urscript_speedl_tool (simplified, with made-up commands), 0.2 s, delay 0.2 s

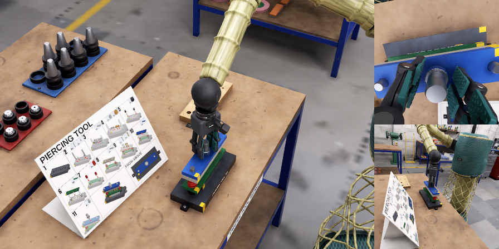R 56 1228 1201, 1 100 0, -81 1 -58, 45. Base. Camera 1387, 0 68 73, 100 0 0

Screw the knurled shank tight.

speedl(in_tool([0.005, -0.002, -0.001, 0.02, 0.00, -1.96]), a=5)
rq_move(153)
set_base([0.000, 0.000, 0.00])
